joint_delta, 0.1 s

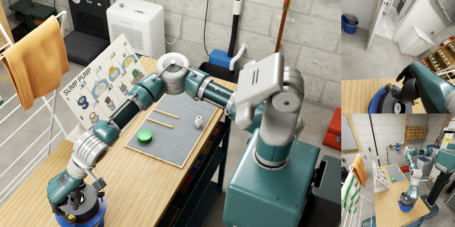R joints 98 10 -104 88 79 -45 31, 541 190 198, 0 -1 -100, 57 82 0, 12, tips 15 28 124, 15 66 125, 7 44 75, -10 41 66, -22 39 59. Torso joints 757. Base. Camera -15 620 1194, 33 -64 -70, -89 -45 -1

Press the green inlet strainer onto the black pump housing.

R500500500500500500500504t500497501i500505501m499500503r500500500l500500500 B500500500
